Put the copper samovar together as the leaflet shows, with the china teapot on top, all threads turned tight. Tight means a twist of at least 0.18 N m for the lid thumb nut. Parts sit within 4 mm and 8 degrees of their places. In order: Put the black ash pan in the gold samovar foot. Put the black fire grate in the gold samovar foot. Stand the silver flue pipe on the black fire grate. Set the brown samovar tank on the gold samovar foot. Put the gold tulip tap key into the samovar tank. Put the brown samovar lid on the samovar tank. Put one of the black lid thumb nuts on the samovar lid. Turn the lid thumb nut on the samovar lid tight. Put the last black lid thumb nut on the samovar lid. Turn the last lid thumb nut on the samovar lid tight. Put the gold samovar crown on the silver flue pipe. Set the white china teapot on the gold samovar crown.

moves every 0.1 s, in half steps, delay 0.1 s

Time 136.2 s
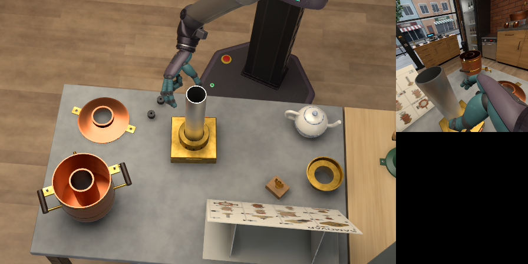C565 R504886465538566435414499449081t515499624i523594625m507595625r490540566l479539559e555785495

hold
hold
hold
hold
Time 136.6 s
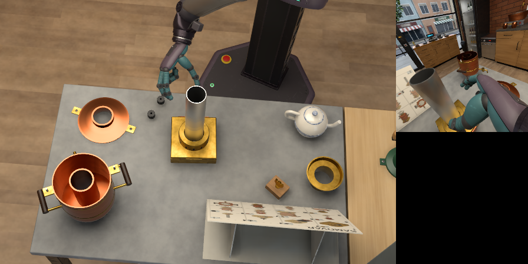C565 R501885469538566435414499449081t515499624i523594625m507595625r490540566l479539559e552784496

hold
Rt500499500i499502500m499492499
Rt500495500i496506500m498470490
Rt500491499i494509499m499456472
Rt500491499i493508498m500461456
Rt500494499m503478465
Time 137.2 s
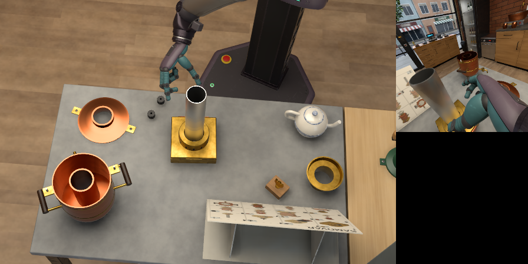C565 R501885469538566435414499449072t515492624i519603625m503557606r490540566l479539559e552784496

hold
Rm500498493
Rm500500494
hold
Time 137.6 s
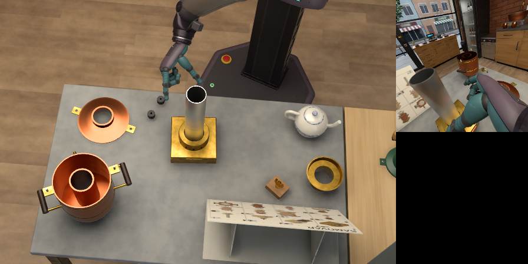C565 R501885469538566435414499449071t515488623i515605624m506543578r490540566l479539559e552784496

Rm500500498
Rt500501500i500498501
R500492502t500511501i500483499
R500480502t500512501i500482498
R500468502t500513499i500487495
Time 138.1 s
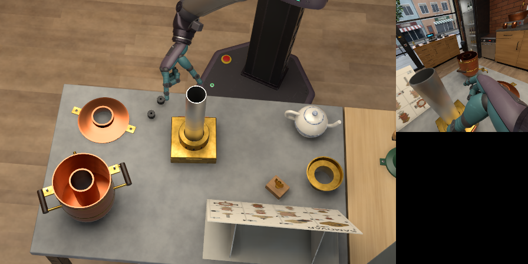C565 R501885469538566435414499449066t515491624i515600625m506544574r490540566l479539559e552784496

R501462504t500511494i501488484
R500468502t500513486
R501478504t501511484i500497492
Rt500505491i500499497
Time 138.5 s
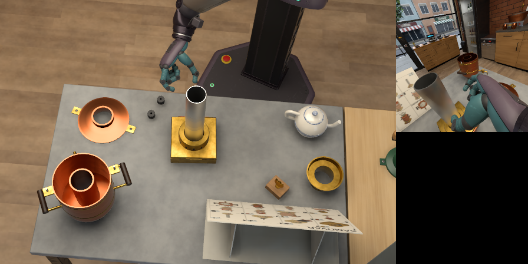C565 R501880469538566435414499449037t515509618i516578611m506544574r490540566l479539559e554780498

Ri500500499
R500498502t499504501i500494498m500500499r500500499l500500499
Rt500502499i499500500m500500499r500500501l500500501
Rt501506498i501495499m500500498r500500499l500500499
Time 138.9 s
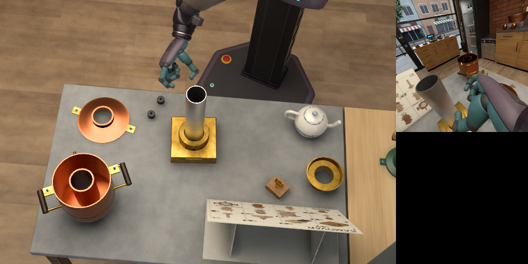C565 R501879470538566435414499449031t515515609i516577608m506544574r490540566l479539559e554779499

Rt501500498i500502500m500500501r500500501l500500501
Rt500499498m500500501
R500500502
hold
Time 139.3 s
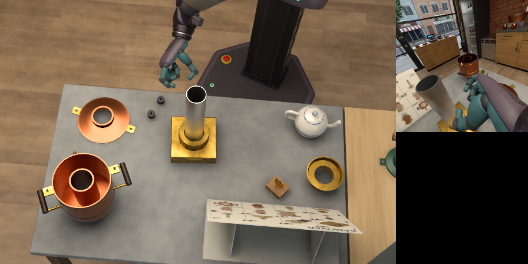C565 R501879469538566435414499449027t516517607i516576608m506544574r490540566l478539560e554779499

hold
hold
B503497500
B511490500
R498500500 B521479500
